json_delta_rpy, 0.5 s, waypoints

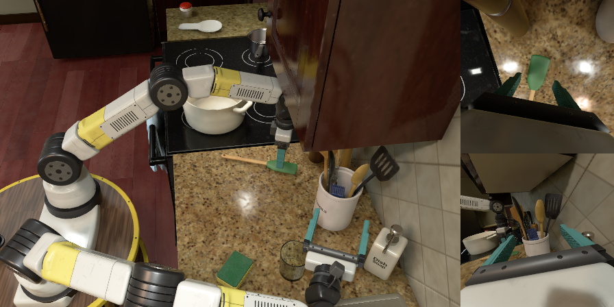R 845 -127 217, 39 92 8, 91 -40 7, 110. L 760 249 62, 0 0 -100, -29 -96 0, 78. Camera 542 -727 1091, 3 69 -72, 100 -5 0

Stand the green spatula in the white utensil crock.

{"right": {"position": {"x": 0.0, "y": -0.1, "z": -0.1}}, "left": {"position": {"x": 0.1, "y": 1.8, "z": -49.4}, "rotation": {"roll": 0.0, "pitch": 0.1, "yaw": -0.8}}}
